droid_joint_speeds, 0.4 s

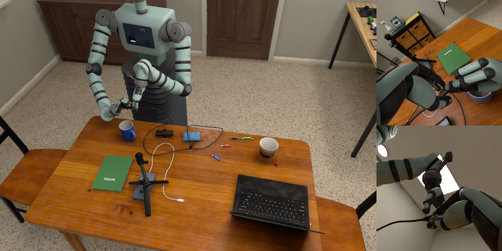R joints 51 10 -73 49 -1 86 10, 427 130 219, 0 100 -1, 1 1 100, 0, tips 13 33 104, 14 46 106, 5 38 52. L joints 25 17 -18 128 68 -148 114, 424 147 223, -3 -23 -97, -94 -33 11, 21, tips 13 -22 104, 18 -56 105, 4 -56 105. Torso joints 300. Base. Camera 1326 879 1151, -65 -31 -69, -40 92 -4

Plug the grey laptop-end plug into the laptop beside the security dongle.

[0.00, 0.00, 0.00, 0.00, 0.00, 0.00, 0.00, 1.00, 0.000, 0.000, 0.000, 0.000, 0.000, 0.000, 0.000, 0.000, 0.000, 0.00, 0.00, -0.01, 0.00, -0.01, 0.02, 0.00, 0.86, 0.000, -0.014, 0.001, 0.000, 0.011, 0.001, 0.000, 0.016, 0.000, 0.000, 0.000, 0.000, 0.000]
